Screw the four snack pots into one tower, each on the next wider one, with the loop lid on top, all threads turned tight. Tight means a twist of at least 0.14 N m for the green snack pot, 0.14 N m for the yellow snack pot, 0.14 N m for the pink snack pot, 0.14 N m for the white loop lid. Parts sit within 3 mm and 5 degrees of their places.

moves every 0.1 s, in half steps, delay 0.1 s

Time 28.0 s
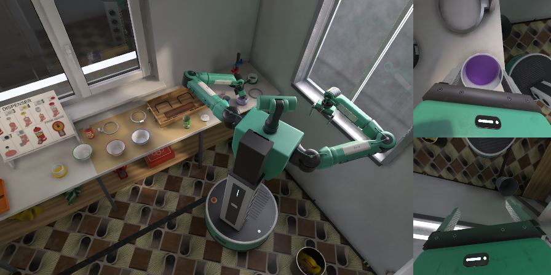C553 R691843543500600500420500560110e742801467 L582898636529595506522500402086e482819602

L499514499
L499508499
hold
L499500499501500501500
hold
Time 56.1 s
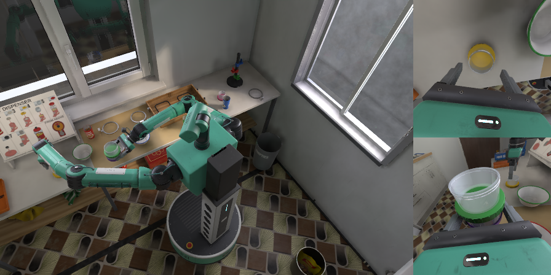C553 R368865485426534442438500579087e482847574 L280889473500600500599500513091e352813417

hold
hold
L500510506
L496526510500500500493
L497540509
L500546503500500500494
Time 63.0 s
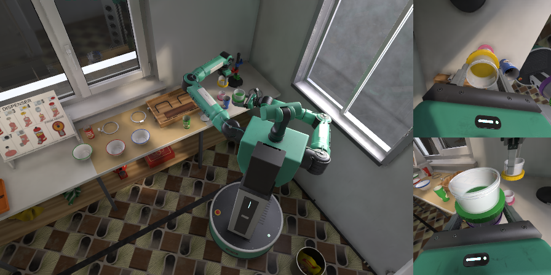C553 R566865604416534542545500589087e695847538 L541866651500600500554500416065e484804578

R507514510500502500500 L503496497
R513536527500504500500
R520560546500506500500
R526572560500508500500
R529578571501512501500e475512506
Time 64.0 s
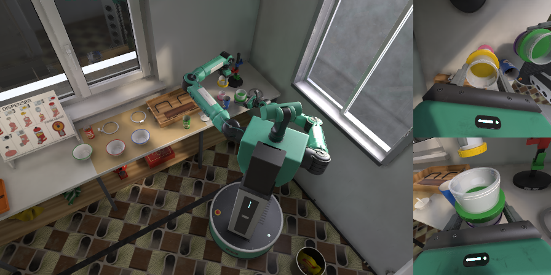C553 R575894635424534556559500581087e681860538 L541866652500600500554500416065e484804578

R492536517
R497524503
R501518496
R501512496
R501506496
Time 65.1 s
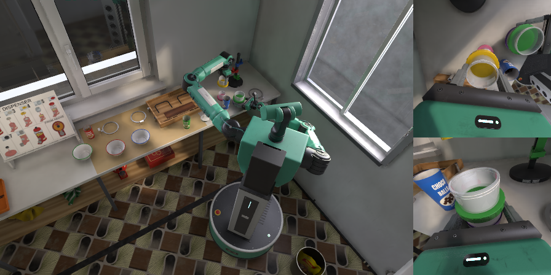C553 R574902637425534557561500580087e675868536 L542866651500600500558500419065e484804578

L535492481501422499500
L543494478501402499500e516488510
L546496475501392499500e520484511
L547498473500386500500e524482512
L549498472500386500500e526484514
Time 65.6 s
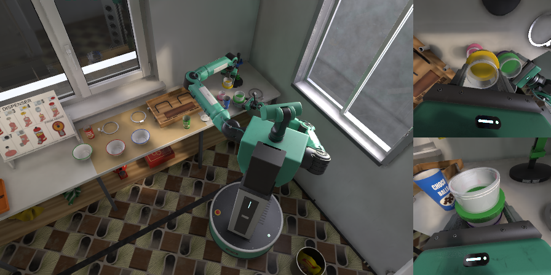C553 R574902637425534557561500580087e675868536 L553866646500600501600500491065e487801580

L549498472501384499500e523488514
L547502471501384499500e524484512
L546504472500384497500
L549506475499384499500
R500498497 L548510476500386500500e527502518
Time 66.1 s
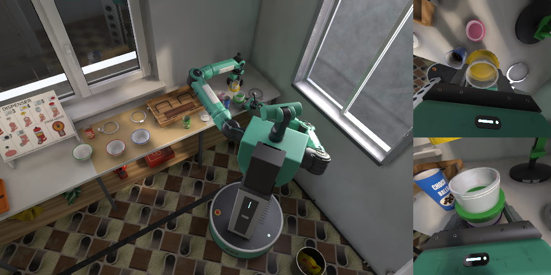C553 R574902637425534557561500580087e675868536 L565867640500600500558500582065e493797583

L545514476500390500500e524508518
L540516478501396499500e524502515
L531512482501418499500
L521508487500444500500
L510502493500472500500
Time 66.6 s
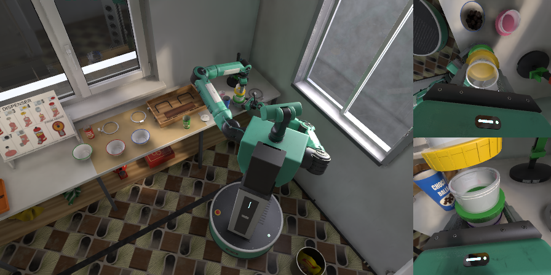C553 R574902637425534557561500580087e675868536 L574871635499600500482500598065e498797586

L503500497500490500500
L501498499
hold
hold
hold
hold
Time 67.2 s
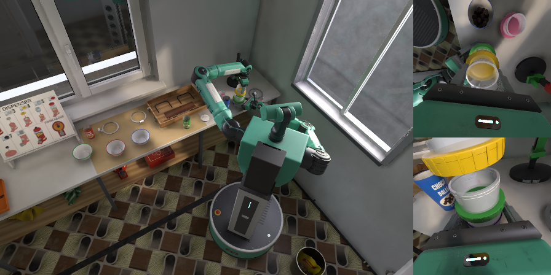C553 R574902637425534557561500580087e675868536 L575871635499600500478500597065e498797586

hold
L503498497
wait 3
L499510499
L499524499
L499528499
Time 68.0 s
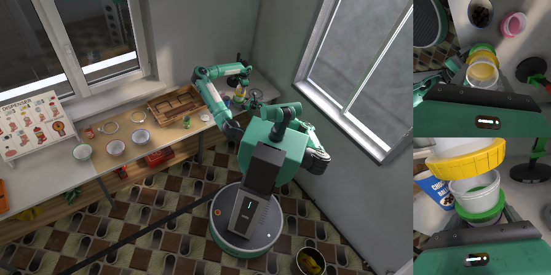C553 R574902637425534557561500580087e675868536 L575874635499600500478500597065e499798587

L501522499
R501498496 L500518497
L500514497
L500508497
hold
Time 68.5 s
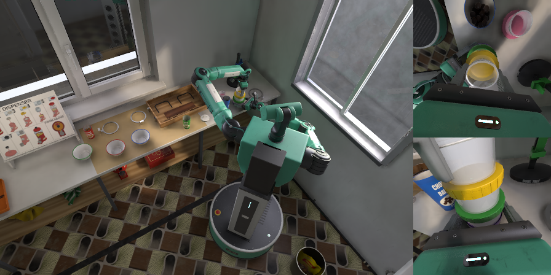C553 R574902637425534557560500580087e675868536 L575878636499600500478500597065e499800587

hold
L501500496500528500500
L501502496500560500500
L501502496500588500500e503506503
L501502496500604500500
L501502496500612500500
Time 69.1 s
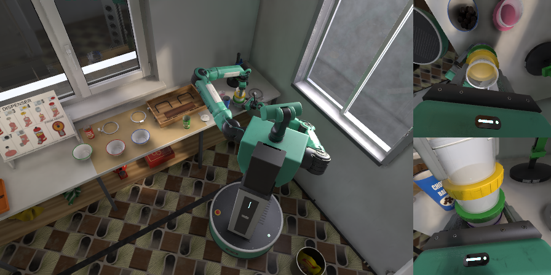C553 R574902637425534557561500580087e675868536 L575878635499600500523500597065e498801587

L501502496500614500500
L501502496500614500500e500508503
L501502496501612501500
L500502497501612501500
L500502497499614501500
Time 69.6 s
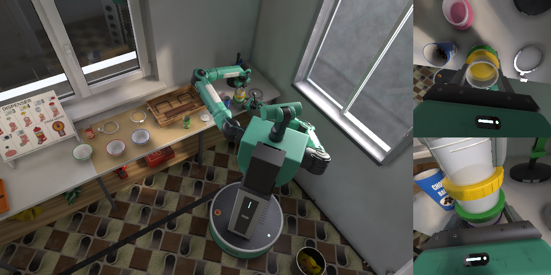C553 R574902637425534557561500580087e675868536 L575879635500600501595500532065e497804587

L500502497499614501500e503508503
L500502497500614500500
L500502497501614501500
L500502497500614503500
L501502499500612503500e503504503
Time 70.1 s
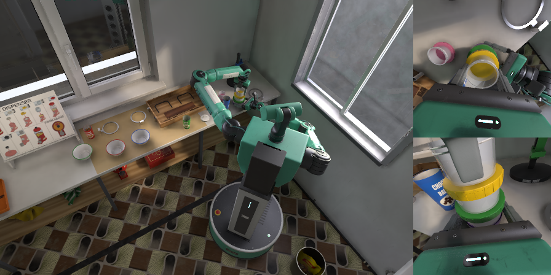C553 R574902637425534557561500580087e675868536 L574879635500600500577500437065e496806587

L501502499500612503500
L501502499500614503500
L501502499500614503500e503508503
L499502499500614500500
L501502499500614500500
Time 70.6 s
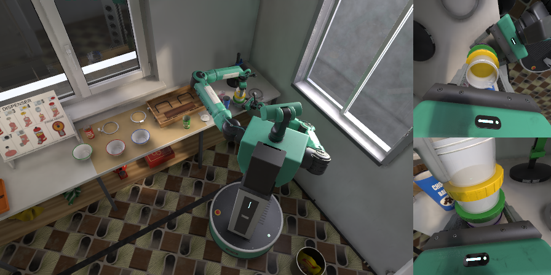C553 R574902637425534557561500580087e675868536 L574879635500600500488500401065e496807587

L501502499501614501500e503504503
L501502499501614501500
L501502499501612501500
L501502499501612501500
L503502497500614500500e507502504
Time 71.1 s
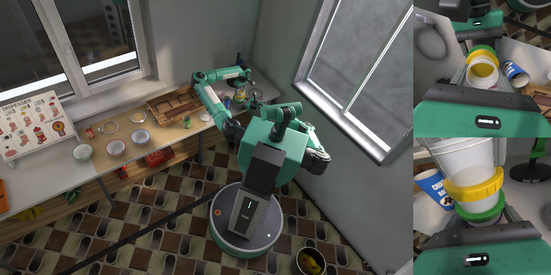C553 R574902637425534557561500580087e675867536 L574879636500600500409500458065e496809588

L503502497499614501500
L503502497500614503500
L501502496500610503500
L501502496500598500500
L501502496499578501500e507500504
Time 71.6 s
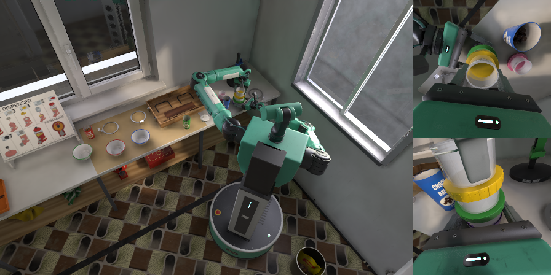C553 R574902637425534557561500580087e675868536 L575879636500600500415500553065e496810588

L501502496500548503500
L503502497501518501513
L500502497500504500500
hold
hold
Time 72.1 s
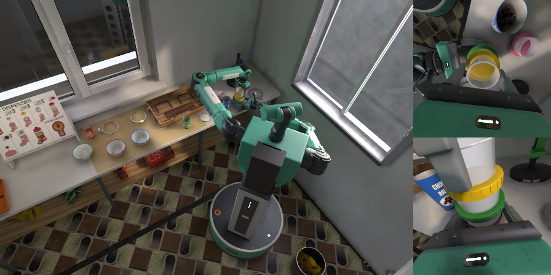C553 R574902637425534557560500580087e675868536 L575880636500600500434500575078e496810588

hold
hold
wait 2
L501496499500474500500
L500496497500446500500
L500496497500422500500
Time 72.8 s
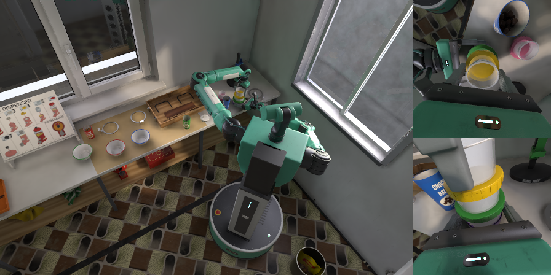C553 R574902637425534557560500580087e675868536 L575880636500600499421500561078e496810588

L498496496500408500500
L500496497501400499500e503490500
L500496497501400499500
L500494497500400500500
L500498497500400500500
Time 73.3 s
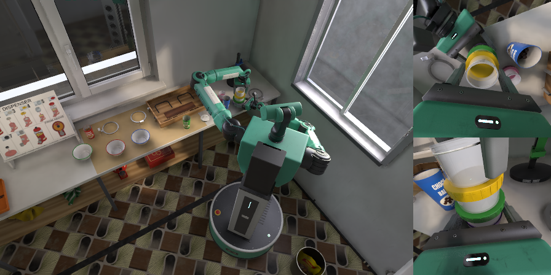C553 R574902637425534557561500580087e675868536 L574879635500600499402500479078e496809588

L501498499500400500500
L501498496501400499500e504494501
L500498497501400499500
L500496497501402499500
L501498499500414500500
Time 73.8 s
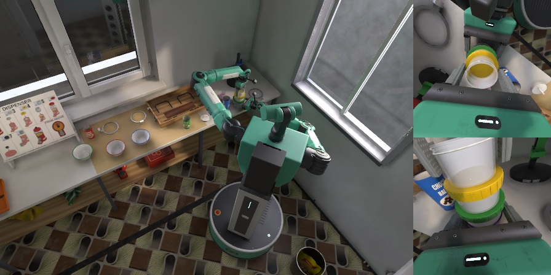C553 R574902637425534557561500580087e675868536 L574879635500600500455500411078e496808587

L501498499500430500500e504494501
L501498499500460500500
L500496497500486500482
L500498497500498500500
hold
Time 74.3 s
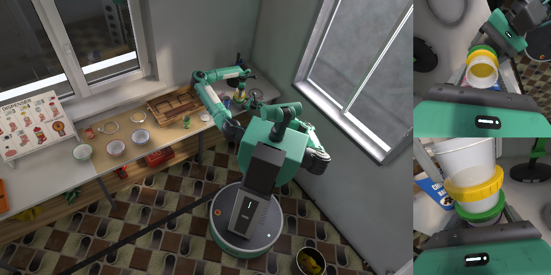C553 R574902637425534557560500580087e675868536 L574879635500600500487500401065e496807587

hold
L501498496501504501500
L501498496501526501493
L500498497500554500504
L501498499500578500500
L501498499500592500500
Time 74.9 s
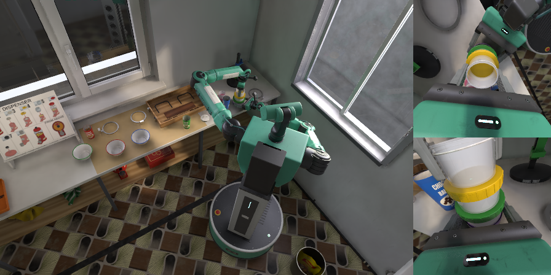C553 R574902637425534557560500580087e675867536 L574879635500600500462500408065e496808587

L500498497500598500500e507500504
L500498497500600500500
L501498496501600501500
L501498496500600503500
L500498497499600501500
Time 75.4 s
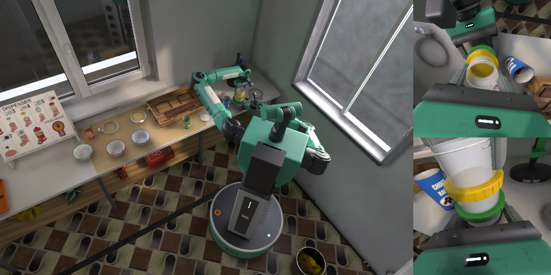C553 R574902637425534557560500580087e675868536 L574879635500600500404500471065e496809588

L500498497499600501500e507500504
L500498497499600501500
L500498497500598503500
L500498497501586501500
L500498497501570501500
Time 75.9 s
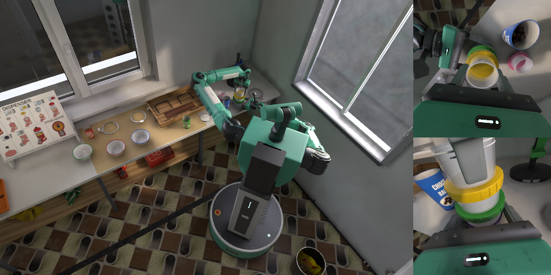C553 R574902637425534557561500579087e675867536 L574879635500600500417500556065e496810588

L500498497500542503500
hold
hold
hold
L500498497500504500516
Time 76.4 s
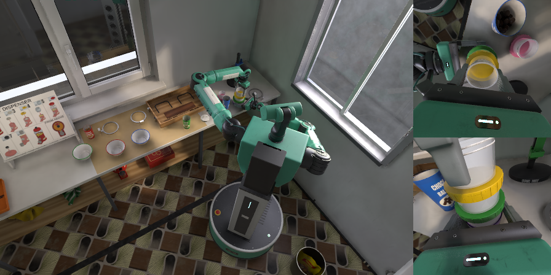C553 R574902637426534558561500579087e675867537 L574879635499600499432500574065e496811588

hold
hold
hold
L501490499501488501500
L501478499501466501500e503490500
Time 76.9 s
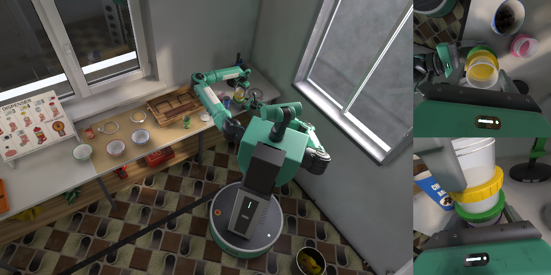C553 R574902637425534557561500580087e675868536 L574879635499600499431500573082e496810588

L501462499501440499500e506480500
L500448497501416499500
L493442502500400500500
L480446512500392500500
L467460521501390499500e491484492
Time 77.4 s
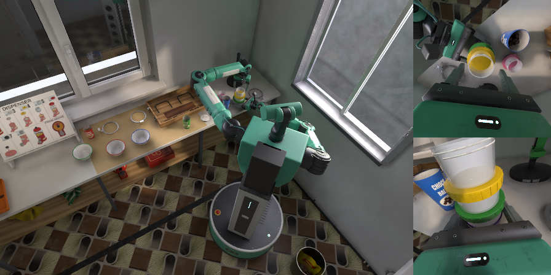C553 R574902637425534557561500580087e675868536 L573867637499600500400499506082e495806586

L454478528501388499500e486490489
L450496532501388499500e484502490
L448510534500388500500e489508495
L453520532500388500500e490510496
L457528531501388499500e496506499
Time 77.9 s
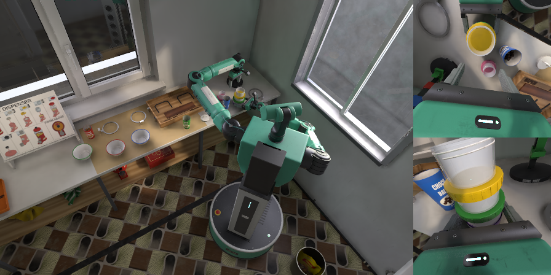C553 R574902637425534557560500580087e675868536 L560867645500600499442499418082e491805584

L458536527503388500500
L461540524503388500500
L465546516500388500500
L469550509501388499500
L470552502501390499500e493516499
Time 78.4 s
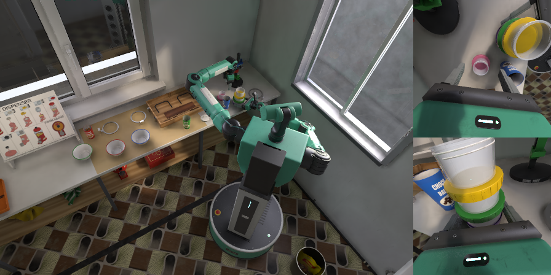C553 R574902637425534557560500580087e676868536 L550879651500600500539500408082e488809583

L470548494501396499500e490512496
L476540488500412500500e491506495
L484530488500436500500e493510496
L491514492501460501500e497510500
L497504494e500504500
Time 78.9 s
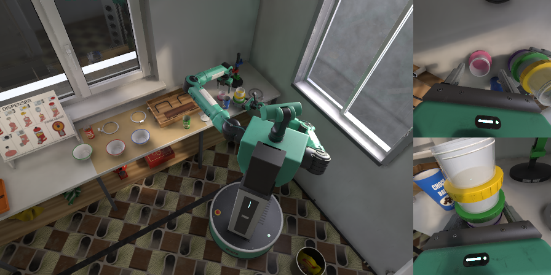C553 R574902637425534557560500580087e675868536 L544889650500600500589500454082e485812581

L500498497500496500500e504498501
hold
L501496499
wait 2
L494512494
L491526492500500500493
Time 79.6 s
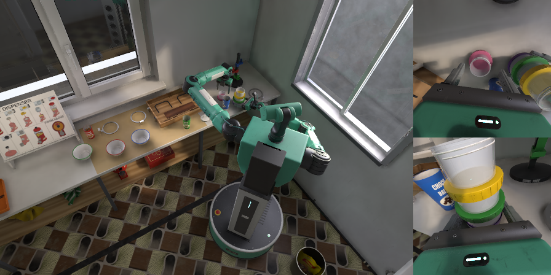C553 R574902637425534557560500580087e676868536 L544889650500600500590500456082e485812581

L491538492
L496542496500500500495
L500538497
L501528499
hold
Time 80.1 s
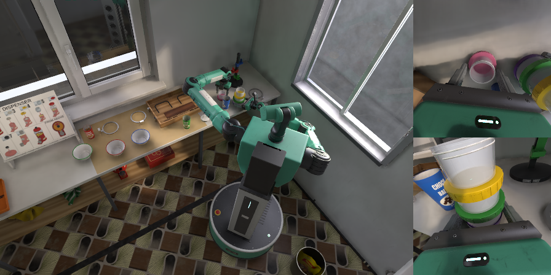C553 R574902637425534557560500580087e676868536 L543899649500600499590500456070e485815581

L500502497
hold
L500498497503500500481
hold
L501496499500500500500
